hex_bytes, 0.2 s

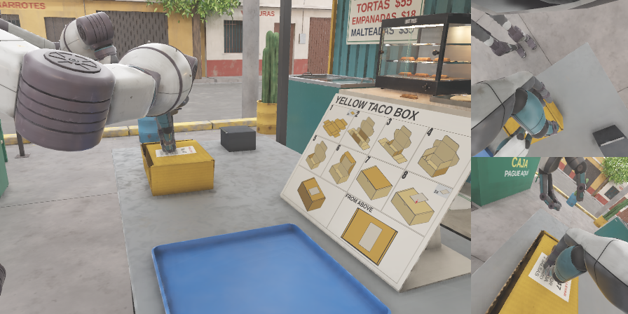R -199 273 1041, 2 100 -2, -33 3 94, 0, tips 20 53 152, 30 63 154, 6 61 152. L -307 166 1184, 78 57 25, 52 -82 24, 49, tips 21 -24 153, 30 -93 155, 5 -93 154. Base. Camera 374, 0 28 96, 100 0 0

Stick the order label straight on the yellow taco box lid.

8667F67F8800800800FFF80080080080080080080080080080080080080080080096C800800800800800800800800800800800800
